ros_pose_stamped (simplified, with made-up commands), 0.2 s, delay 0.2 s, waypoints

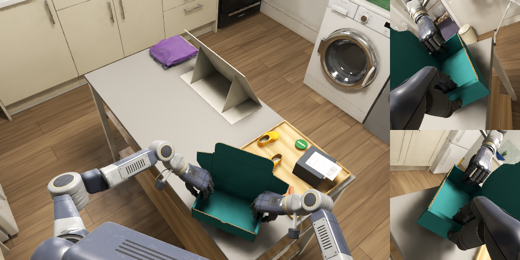R 526 -113 81, 1 11 -99, 8 99 11, 4, tips 15 35 124, 21 54 125, 4 55 125, -13 56 122, -28 57 109. L 527 109 81, 1 -10 -100, -8 99 -10, 5, tips 16 -40 124, 21 -58 125, 4 -61 125, -13 -63 122, -27 -66 109. Base. Camera -8 -98 1111, 60 25 -76, 38 -93 0
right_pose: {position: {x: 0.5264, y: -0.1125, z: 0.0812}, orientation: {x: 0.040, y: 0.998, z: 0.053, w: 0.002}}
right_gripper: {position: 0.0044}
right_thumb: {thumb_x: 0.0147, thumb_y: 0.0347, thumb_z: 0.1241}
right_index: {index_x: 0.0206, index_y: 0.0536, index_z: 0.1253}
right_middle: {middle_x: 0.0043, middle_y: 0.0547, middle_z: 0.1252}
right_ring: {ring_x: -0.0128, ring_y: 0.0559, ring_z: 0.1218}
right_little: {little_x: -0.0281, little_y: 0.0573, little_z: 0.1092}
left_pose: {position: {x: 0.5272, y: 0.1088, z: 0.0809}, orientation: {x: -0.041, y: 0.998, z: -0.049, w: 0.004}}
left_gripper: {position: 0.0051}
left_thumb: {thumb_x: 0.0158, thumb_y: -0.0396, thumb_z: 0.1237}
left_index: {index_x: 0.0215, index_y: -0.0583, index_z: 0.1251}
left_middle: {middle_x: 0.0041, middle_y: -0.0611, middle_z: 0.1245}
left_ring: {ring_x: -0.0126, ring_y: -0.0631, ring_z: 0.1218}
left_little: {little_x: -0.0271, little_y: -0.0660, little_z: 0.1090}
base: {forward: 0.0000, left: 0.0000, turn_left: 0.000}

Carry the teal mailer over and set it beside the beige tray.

right_pose: {position: {x: 0.5276, y: -0.1127, z: 0.0807}, orientation: {x: 0.046, y: 0.998, z: 0.051, w: 0.002}}
right_gripper: {position: 0.0000}
right_thumb: {thumb_x: 0.0160, thumb_y: 0.0559, thumb_z: 0.1161}
right_index: {index_x: 0.0201, index_y: 0.0448, index_z: 0.1219}
right_middle: {middle_x: 0.0047, middle_y: 0.0468, middle_z: 0.1213}
right_ring: {ring_x: -0.0119, ring_y: 0.0524, ring_z: 0.1208}
right_little: {little_x: -0.0267, little_y: 0.0548, little_z: 0.1085}
left_pose: {position: {x: 0.5282, y: 0.1091, z: 0.0803}, orientation: {x: -0.041, y: 0.998, z: -0.052, w: 0.002}}
left_gripper: {position: 0.0000}
left_thumb: {thumb_x: 0.0192, thumb_y: -0.0577, thumb_z: 0.1166}
left_index: {index_x: 0.0201, index_y: -0.0465, index_z: 0.1205}
left_middle: {middle_x: 0.0042, middle_y: -0.0570, middle_z: 0.1230}
left_ring: {ring_x: -0.0123, ring_y: -0.0597, ring_z: 0.1208}
left_little: {little_x: -0.0273, little_y: -0.0644, little_z: 0.1092}
base: {forward: -0.0050, left: -0.0944, turn_left: 0.155}
